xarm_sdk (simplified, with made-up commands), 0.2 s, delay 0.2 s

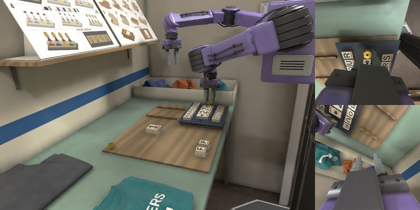R 581 -170 271, 0 0 -100, 74 68 0, 36. L 373 -176 67, 0 0 -100, -98 19 0, 24. Base. Camera 118 952 452, 43 -84 -33, -90 -44 -5
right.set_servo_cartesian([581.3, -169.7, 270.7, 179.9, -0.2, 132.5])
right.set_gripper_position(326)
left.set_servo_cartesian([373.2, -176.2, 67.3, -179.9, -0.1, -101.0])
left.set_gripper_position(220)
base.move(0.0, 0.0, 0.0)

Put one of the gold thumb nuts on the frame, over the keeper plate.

right.set_servo_cartesian([580.8, -169.4, 271.3, 179.9, -0.1, 132.5])
left.set_servo_cartesian([373.5, -176.3, 64.4, -179.9, -0.1, -109.6])
left.set_gripper_position(136)
